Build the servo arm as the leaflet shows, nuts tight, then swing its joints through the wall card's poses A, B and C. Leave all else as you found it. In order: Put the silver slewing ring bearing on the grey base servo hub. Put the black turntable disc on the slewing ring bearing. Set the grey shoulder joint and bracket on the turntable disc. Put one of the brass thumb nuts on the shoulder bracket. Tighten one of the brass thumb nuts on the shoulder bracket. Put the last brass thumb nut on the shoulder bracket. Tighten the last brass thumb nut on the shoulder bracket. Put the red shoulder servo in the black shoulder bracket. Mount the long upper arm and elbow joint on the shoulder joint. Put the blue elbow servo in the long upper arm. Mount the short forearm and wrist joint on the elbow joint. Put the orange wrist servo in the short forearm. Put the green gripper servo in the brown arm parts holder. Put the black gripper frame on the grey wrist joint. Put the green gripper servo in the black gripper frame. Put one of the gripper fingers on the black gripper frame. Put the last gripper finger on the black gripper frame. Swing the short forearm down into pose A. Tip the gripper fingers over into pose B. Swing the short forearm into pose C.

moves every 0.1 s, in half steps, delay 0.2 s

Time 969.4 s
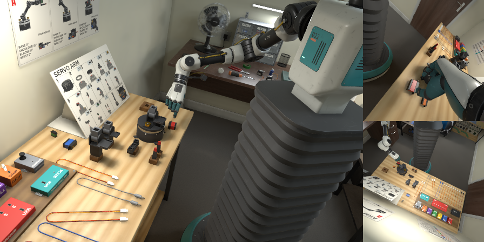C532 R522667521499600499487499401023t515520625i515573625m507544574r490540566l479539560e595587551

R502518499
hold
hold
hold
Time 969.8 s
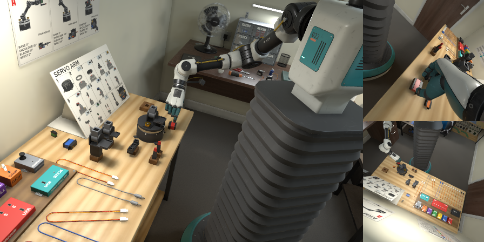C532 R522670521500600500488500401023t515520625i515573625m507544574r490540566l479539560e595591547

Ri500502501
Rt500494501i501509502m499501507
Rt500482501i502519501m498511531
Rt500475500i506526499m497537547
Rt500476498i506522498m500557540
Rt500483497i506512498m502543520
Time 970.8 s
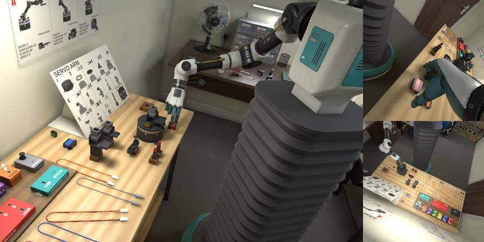C532 R522670521499600500488500401096t515488623i523605625m506602625r490540566l479539560e595591547

Rt500504501i500496501m500496500
R499502498500498498500t500506501i500493501
R499508498t500510501i500491501m500492500
R500512498t500510501i501493500m500499500
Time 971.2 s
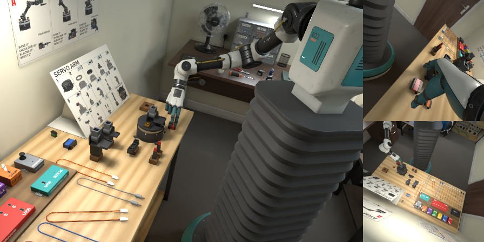C532 R522671522500600500488500401096t515490624i523601625m506603625r490540566l479539560e594591547

R500514498t500510503i500497501m500496501r500500499l500500499
R500520498t500503500i500494500m500492500r500500501l500499500
R500524498t500503500i500490500m500488500
R500528498m500489499r500500501
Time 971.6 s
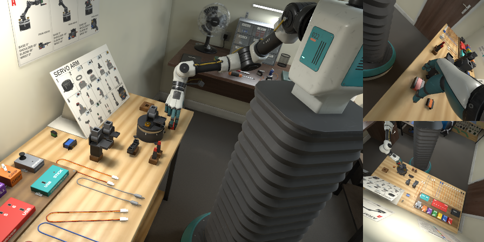C532 R522674522500600500488500401078t515502627i523594626m506596626r490540566l479539559e593593544

R499530498t500505499i500497500m500495500
R501520496t500507499i500497500m500495500l500501500
Rt500499500i500500499m500499500
Rt500507500i500493499m500492499r500500498l500501499
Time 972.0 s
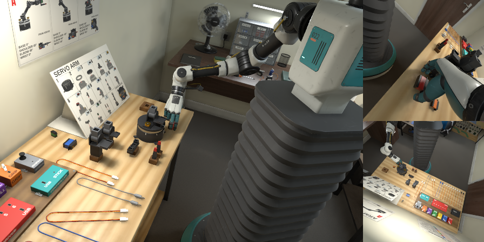C532 R522680521500600500488500401064t515507625i524585626m506586625r490540567l479539560e592597540

Ri500495500m500494500r500500499l501500500
R500498498t500508499i500488500m500488500
Rt500509499i500488500m500489500r500500501
Rt500510500i500488500m500488500
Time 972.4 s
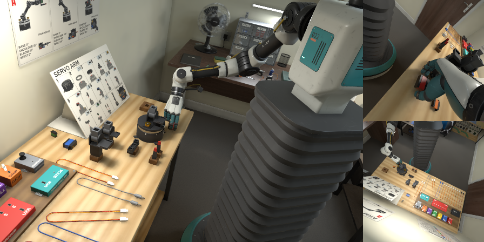C532 R522680521500600500488500401049t515513625i524578625m506578625r490540566l479539559e592597540

Rt500510500i500489500m500489500
Rt500503500i500499500m500499500
Rt501517496i499494498m500495497r500500498l500500498
Rt503529492i498489496m500490495r500500497
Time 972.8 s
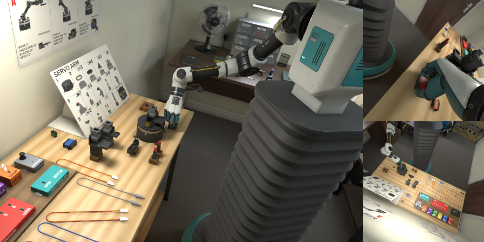C532 R522680521500600500488500401037t515517625i524568626m506568626r490540566l479539560e592597539

Rt503532490i498485495m500486494r500500497l501500497
Rt503533490i498482495m499483494r500500497
Ri498481495m499482494r500500497l501500497
Rr500500497
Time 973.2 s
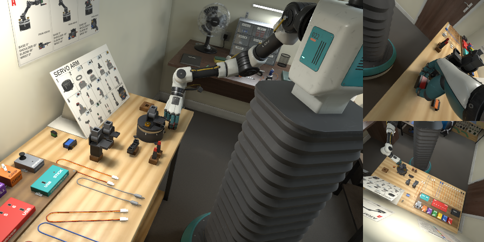C532 R522681521500600500488500401034t515520624i524569625m506569625r490540562l479539556e592597539

Rr500500497l500500498
Rr500501497l500500498
R500492500
R500478500t503534489r500501498l500501498
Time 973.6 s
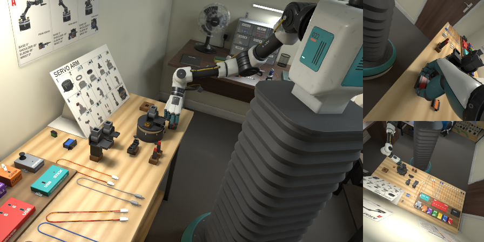C532 R522680521500600500488500401034t515519625i524568626m506568625r490540559l479539554e592597539

R500462498
R499450496
R494442490500504500500r499501499l500501499
R487426476500508500500
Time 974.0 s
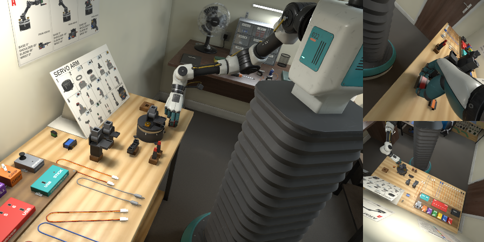C532 R522675521500600500489500401034t515520624i524568626m506569626r490541557l479540552e593594544

R478414462500512500500
R471406448500512500500r500501499l500501499
R465408438500514500500
R461416429500514500500
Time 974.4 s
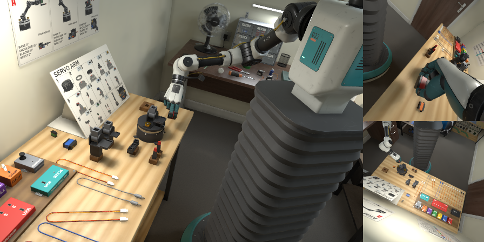C532 R518659515500600500482500402034t515520624i524568626m506569626r490542556l478541551e594587550

R460430425500514500500
R462452427498512500500
R468474437498508500500
R476498455500506500500
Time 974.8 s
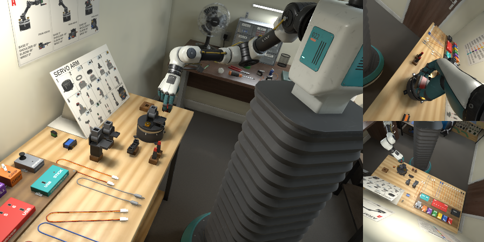C532 R510645501500600500472500404034t515520624i524568626m506569626r490542556l478542551e590591545

R486516472
R495528486500504500500
R499528494
R500516498
